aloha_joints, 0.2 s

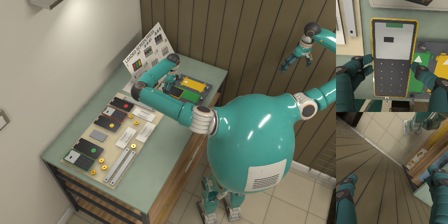R joints -16 109 62 122 -55 106 137, 267 -350 1153, 0 0 -100, 0 100 0, 126, tips 0 -75 146, 12 74 147, -12 74 147. L joints 79 67 -67 101 -95 86 10, 483 264 910, 3 5 -100, 75 -66 -1, 67, tips 0 42 145, 12 -41 146, -12 -41 146. Torso joints 471. Base. Camera -711 571 2262, 60 -15 -79, -23 -97 0
[1.380, 1.166, -1.173, 1.762, -1.656, 1.507, 0.175, 0.53, 0.000, 0.042, 0.145, 0.012, -0.041, 0.146, -0.012, -0.041, 0.146, -0.277, 1.910, 1.079, 2.127, -0.960, 1.853, 2.396, 1.00, 0.000, -0.075, 0.146, 0.012, 0.074, 0.147, -0.012, 0.074, 0.147, 0.471, 0.000, 0.000, 0.000]

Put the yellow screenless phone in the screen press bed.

[1.446, 0.984, -1.189, 1.591, -1.681, 1.538, 0.187, 0.41, 0.000, 0.025, 0.143, 0.012, -0.027, 0.145, -0.012, -0.027, 0.145, -0.278, 1.908, 1.079, 2.128, -0.960, 1.853, 2.396, 1.00, 0.000, -0.075, 0.146, 0.012, 0.074, 0.147, -0.012, 0.074, 0.147, 0.471, 0.000, 0.000, 0.000]
